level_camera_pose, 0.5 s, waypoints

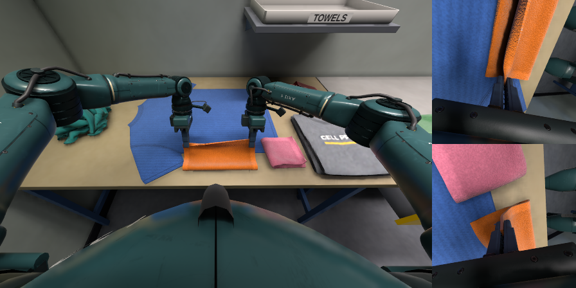R 136 455 384, 0 93 -36, 0 -36 -93, 3. L -113 454 384, 1 94 -35, 0 -35 -94, 4. Base. Head 0 50. Camera 1311, 0 77 64, 100 0 0
R534614346500593464500464407003 L472613346501594465500465406004 B500500500 E500500

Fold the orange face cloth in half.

R534620350500591458500458409000 L472620350501591458501458409000
